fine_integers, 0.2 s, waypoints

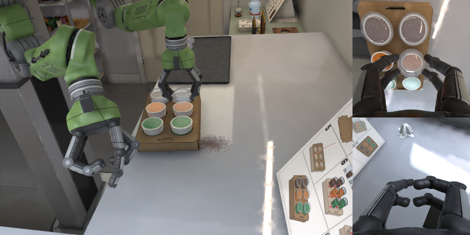R 411 -529 180, 35 -61 -71, -87 -50 0, 0, tips 0 0 147, 18 11 108, -18 11 108, -18 -11 108. L 459 -103 104, 0 1 -100, 100 9 0, 51, tips 19 34 146, 18 -33 146, -18 -33 146, -18 33 146. Base. Camera 618 -856 545, -20 80 -56, 98 17 -9
41086,-52931,18001,22492,-12991,9291,0,43,-5,14655,1842,1116,10841,-1842,1116,10817,-1842,-1127,10826,45943,-10327,10416,-21159,-23098,-58,5114,1888,3383,14639,1842,-3332,14599,-1842,-3252,14590,-1842,3297,14599,0,0,0

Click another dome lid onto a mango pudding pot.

41070,-52907,18018,22492,-12985,9306,0,49,-9,14658,1842,1143,10863,-1842,1126,10841,-1842,-1136,10820,46196,-11707,10433,-21105,-23241,-31,3664,1870,3082,14596,1842,-3027,14605,-1842,-2845,14516,-1842,2977,14607,0,-1,-2
